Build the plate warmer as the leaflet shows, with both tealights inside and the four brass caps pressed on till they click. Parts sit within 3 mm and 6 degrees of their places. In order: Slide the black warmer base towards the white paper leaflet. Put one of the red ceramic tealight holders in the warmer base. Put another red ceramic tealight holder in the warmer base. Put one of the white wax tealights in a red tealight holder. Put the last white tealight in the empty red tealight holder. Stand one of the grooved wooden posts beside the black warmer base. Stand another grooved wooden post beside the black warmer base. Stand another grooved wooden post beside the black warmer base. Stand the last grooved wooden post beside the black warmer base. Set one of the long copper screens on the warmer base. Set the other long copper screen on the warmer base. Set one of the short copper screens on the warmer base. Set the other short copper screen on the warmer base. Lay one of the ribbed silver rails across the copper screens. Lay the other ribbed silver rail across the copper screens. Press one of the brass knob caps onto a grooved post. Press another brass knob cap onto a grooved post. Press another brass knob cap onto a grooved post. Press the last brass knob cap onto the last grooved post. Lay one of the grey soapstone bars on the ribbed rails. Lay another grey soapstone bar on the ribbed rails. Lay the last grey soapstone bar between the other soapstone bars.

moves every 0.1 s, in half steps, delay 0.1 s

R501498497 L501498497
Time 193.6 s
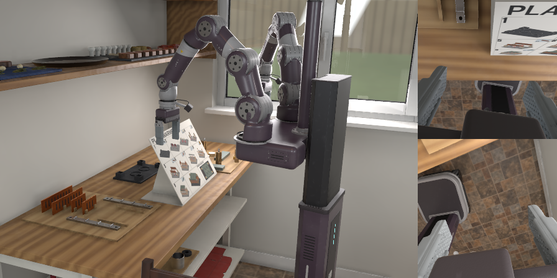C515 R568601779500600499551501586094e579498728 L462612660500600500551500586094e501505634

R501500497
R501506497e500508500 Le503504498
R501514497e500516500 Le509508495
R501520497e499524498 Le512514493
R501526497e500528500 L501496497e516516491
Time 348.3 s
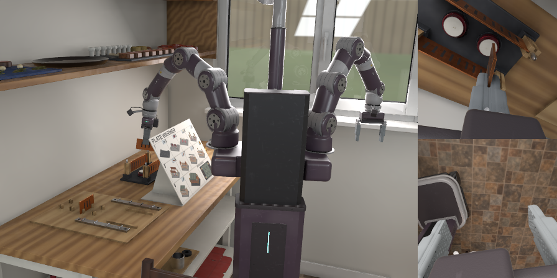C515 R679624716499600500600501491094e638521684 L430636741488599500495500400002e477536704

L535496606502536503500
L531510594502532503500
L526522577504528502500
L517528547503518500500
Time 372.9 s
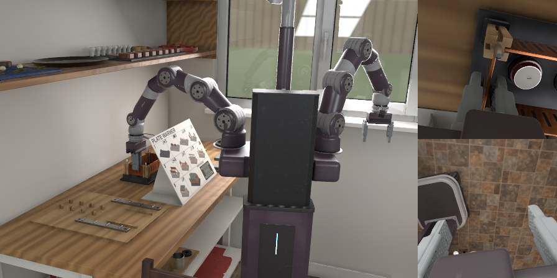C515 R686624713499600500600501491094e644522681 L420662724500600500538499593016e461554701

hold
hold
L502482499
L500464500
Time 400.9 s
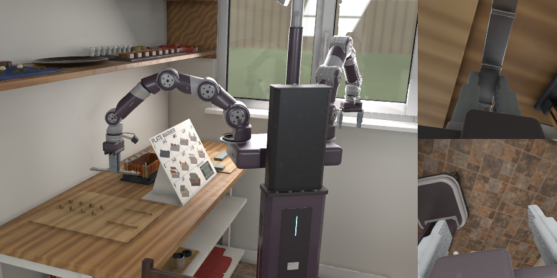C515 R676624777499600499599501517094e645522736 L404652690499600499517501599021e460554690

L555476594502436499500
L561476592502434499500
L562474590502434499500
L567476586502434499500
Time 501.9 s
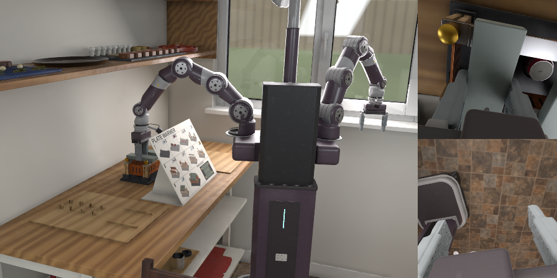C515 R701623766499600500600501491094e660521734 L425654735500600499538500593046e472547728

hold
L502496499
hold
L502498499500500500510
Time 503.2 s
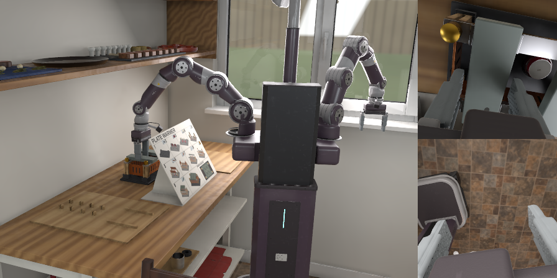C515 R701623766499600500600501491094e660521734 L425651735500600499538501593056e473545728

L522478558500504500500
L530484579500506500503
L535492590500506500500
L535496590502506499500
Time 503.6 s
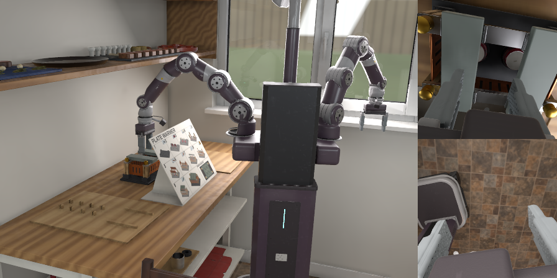C515 R701624766499600500600501491094e660521734 L428646744500600499540501592056e478542734

L536500588502506499500
L535500583503506500500
L532500583503506500500
L532500583502506499503
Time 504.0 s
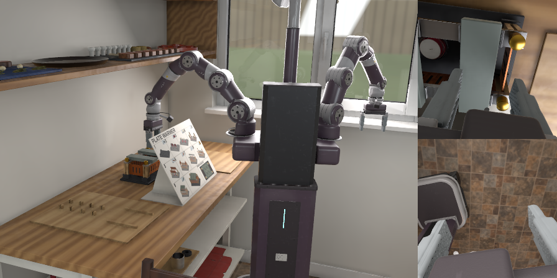C515 R701624766499600500600501491094e660521734 L436646765500600499544501590059e482541744

L535502590502508499500
L538502598502508499500
L538500601501508502500
L540500600501508502500
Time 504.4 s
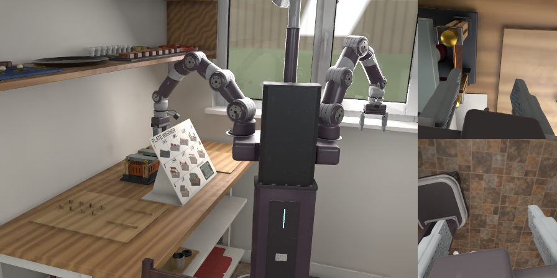C515 R701624766499600500600501491094e660521734 L442646781500600499548501588062e485543755

L539500602503508500500
L539502602502506499500
L539502602502506499500
L538504601503508500500
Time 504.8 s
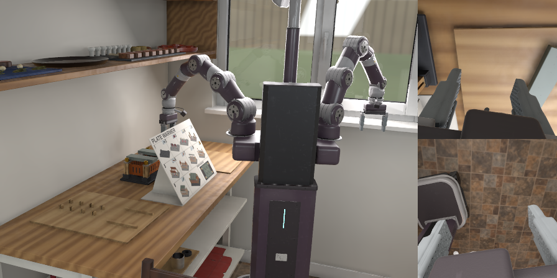C515 R701624766499600500600501491094e660521734 L451647805499600499553501585062e490548766

L538512598503508500500
L536522595503508500500
L529536578
L520546555506504501500
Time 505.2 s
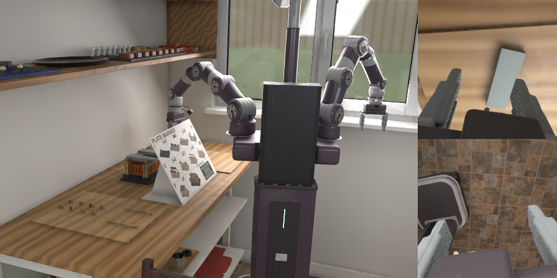C515 R701624766499600499600501491094e660521734 L458648823499600499557501582062e494557778

L510544527503502500500
L504532509
L500516500
L500506497
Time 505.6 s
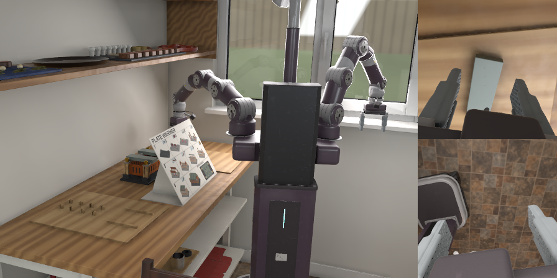C515 R701624766499600500600501491094e660521734 L462658834499600500559501581062e495567783

hold
hold
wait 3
L498498497
hold
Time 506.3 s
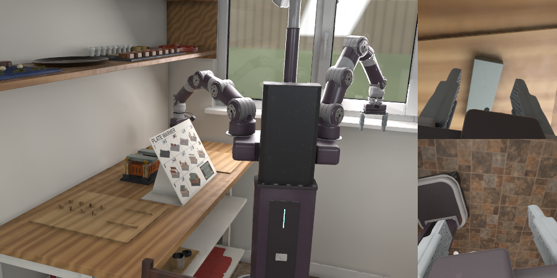C515 R701624766499600499600501491094e660521734 L462659834499600500559500581062e495567783

hold
hold
L502512499
L502528499
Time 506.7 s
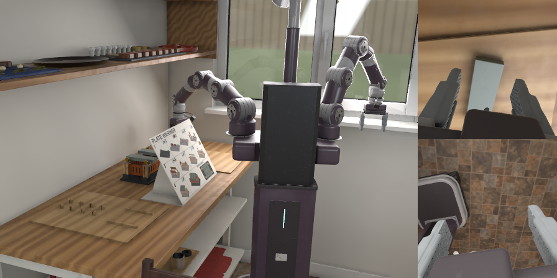C515 R701624766499600499600501491094e660521734 L461659834499600500559500581062e495567783

L502542499499502498500
L502548499
L502548499
L503546498502500499500
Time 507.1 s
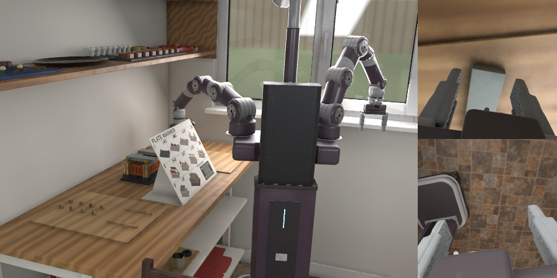C515 R701624766499600499600501491094e660521734 L462668834500600499560501580062e494574784

L502536499
L500524497
L502510499
L502502499
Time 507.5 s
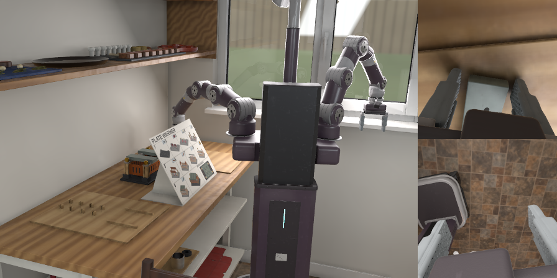C515 R701624766499600500600501491094e660521734 L462675834501600500560500580062e493580785

hold
hold
L499498498500500500475
hold
hold
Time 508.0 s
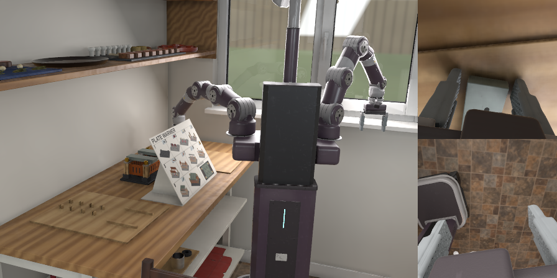C515 R701624766499600500600501491094e660521734 L462676834501600500560500580062e493580785

hold
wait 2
L502476499
L500450497
L498422494
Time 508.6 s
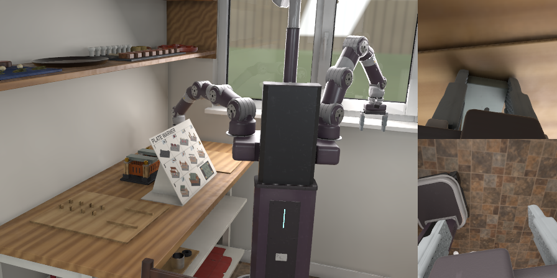C515 R701624766499600499600501491094e660521734 L462675834500600500560500580046e493579785

L493408483500498500500
L479408464498496501500
L464422442497494500500
L450442423497492500500
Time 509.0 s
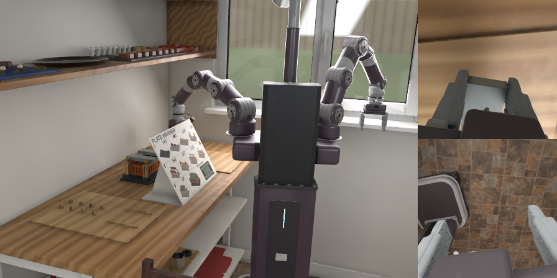C515 R701624766499600499600501491094e660521734 L460658831499600501559500581046e494565781

L442458409496492501500
L437470402496492501500
L438478400496490501500
L436482398496490501500
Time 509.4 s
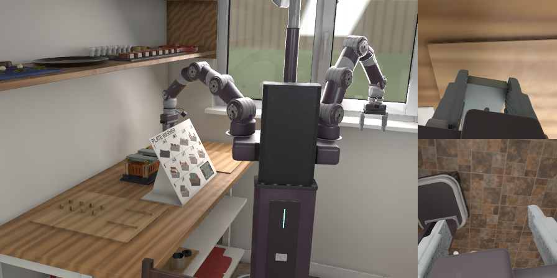C515 R701624766499600499600501491094e660521734 L448649813498600499555502584046e489555771

L436484401496492501500
L435484399496492501500
L436484401496490501500
L442484409496490501500
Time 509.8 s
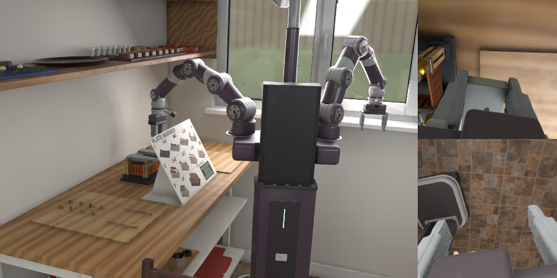C515 R701624766499600499600501491094e660521734 L435646793498600497549504587046e482551760

L449486419497492502500
L453492425497494502500
L455496427496494501500
L450494420496492501500
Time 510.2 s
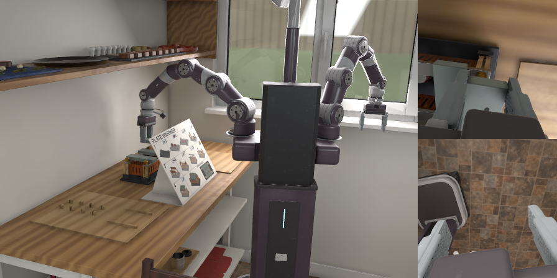C515 R701624766499600500600501491094e660521734 L424644778497600496544505589046e477551751

L446492415497492502500
L455494427498494501500
L466500443498494501500
L479512464
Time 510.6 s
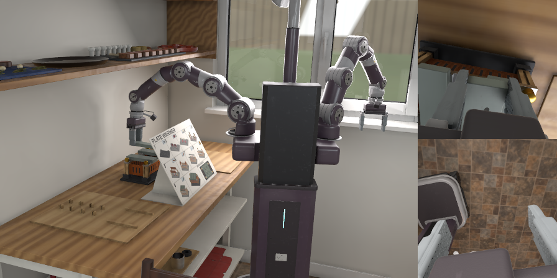C515 R701623766499600500600501491094e660521734 L413644760496600494540508592046e472553743

L486518478497498500500
L496514488
hold
hold
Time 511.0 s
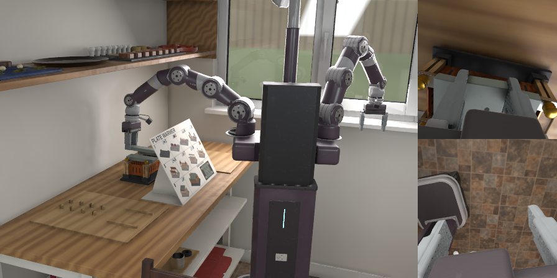C515 R701623766499600500600501491094e660521734 L409647755496600492538509592046e469557741

hold
hold
hold
L506496501
hold
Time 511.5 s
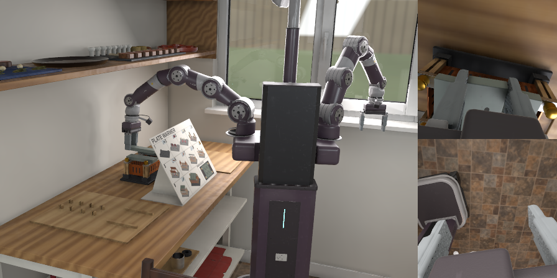C515 R701624766499600500600501491094e660521734 L409648755496600492538509592046e469557741

L504494499
hold
hold
hold
L502500499499500498500
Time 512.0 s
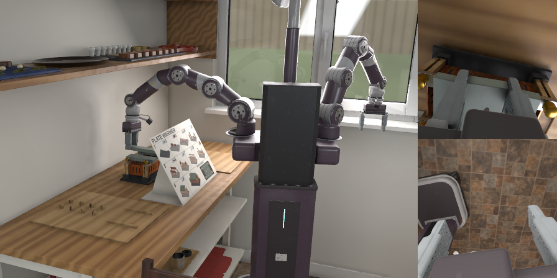C515 R701624766499600500600501491094e660521734 L409647755496600492538509592046e469556741

L500506497
L499508496499500496500
L499508496
L499506496
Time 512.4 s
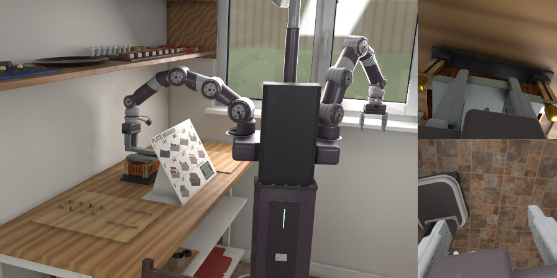C515 R701624766499600500600501491094e660521734 L409649754498600492538508592046e468558741

L502508496
L503506498497500500500
L502506499
L502506499
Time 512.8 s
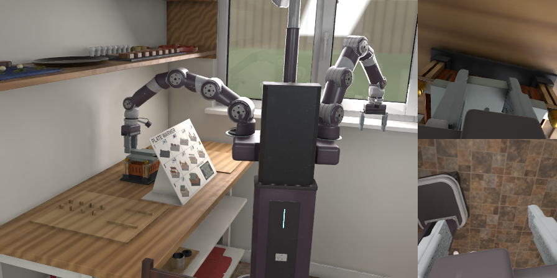C515 R701624766499600500600501491094e660521734 L409652754498600491538509592046e467560741

L503508500
L504508499498500501500
L503506500
L504500502
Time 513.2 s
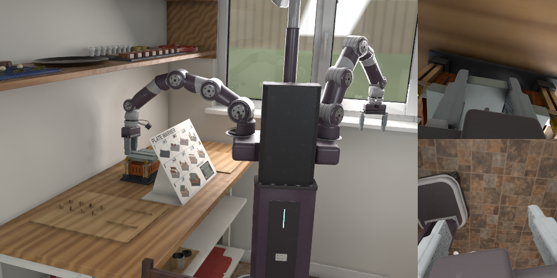C515 R701623766499600500600501491094e660521734 L408654754497599490538510592046e467562742

L505502504505500496500
L504504502513500493500
L503504498517500493500
L502496499499500498500
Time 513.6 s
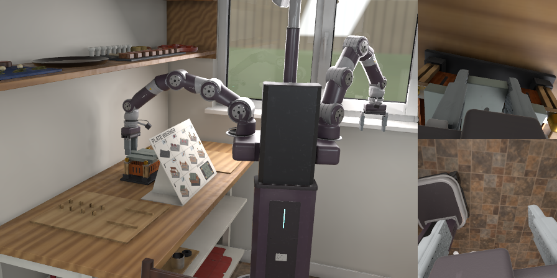C515 R701624766499600500600501491094e660521734 L409654755499600495538505592046e466562741

L500498500
hold
hold
hold
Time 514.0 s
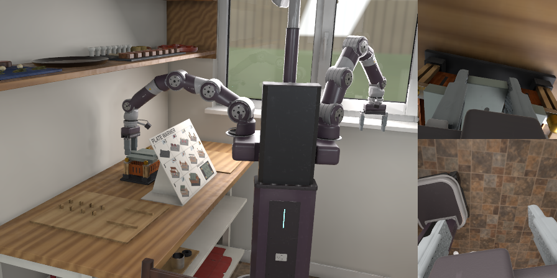C515 R701624766499600499600501491094e660521734 L409654755499600492538507592046e466563741

hold
L503486498500500500500
L503474498
L502468499
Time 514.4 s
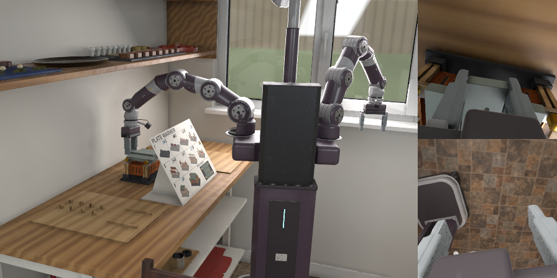C515 R701623766499600500600501491094e660521734 L409653755499600493538507592046e466562741

Re500502500 L502472499e500480500
L502482499e500486500
hold
hold
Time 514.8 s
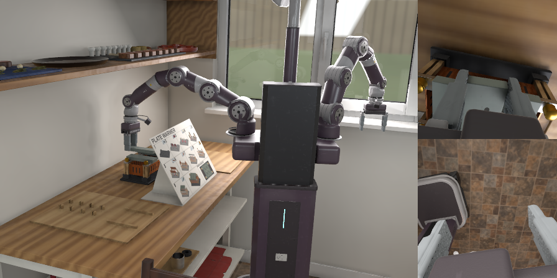C515 R701624766499600500600501491094e660522734 L409649755499600493538507592046e467558741

hold
hold
L503500498
L504504495498500501500
L504508495497500502500
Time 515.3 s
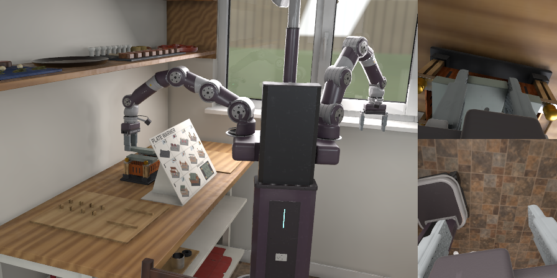C515 R701624766499600500600501491094e660522734 L409649755499600493538507592046e467558741

L503508498
L502506499
L502506499
L503508498497500500500
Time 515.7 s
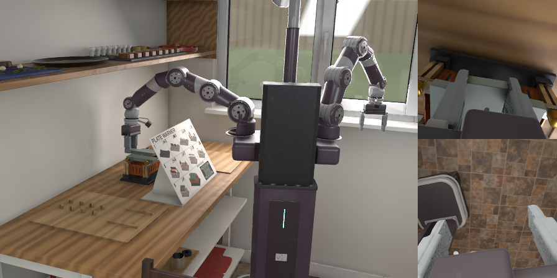C515 R701624766499600500600501491094e660522734 L409652754497600491538509592046e467559741

L503508498
L503508498
L503504500
L505500504
